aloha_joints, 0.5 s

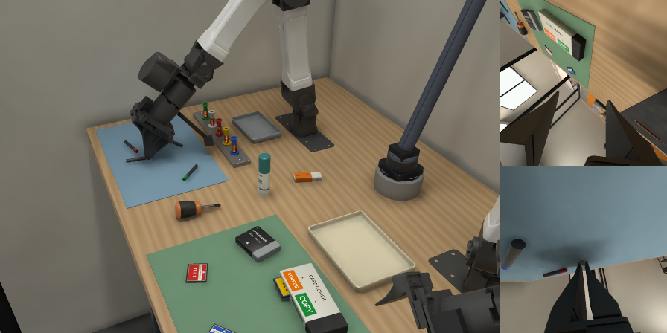R joints -5 8 131 -2 94 3, 456 -342 13, 68 -12 -72, 17 99 -1, 7. L joints -41 -7 124 52 37 -32, 315 360 105, 60 -54 -59, 15 81 -57, 75. Camera 648 650 641, -34 -75 -56, -91 42 -1
[-0.716, -0.114, 2.172, 0.909, 0.644, -0.565, 1.00, -0.085, 0.131, 2.288, -0.038, 1.633, 0.055, 0.09]

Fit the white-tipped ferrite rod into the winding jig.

[-0.716, -0.114, 2.172, 0.909, 0.644, -0.565, 1.00, -0.051, -0.005, 2.169, 0.296, 1.678, -0.151, 0.00]
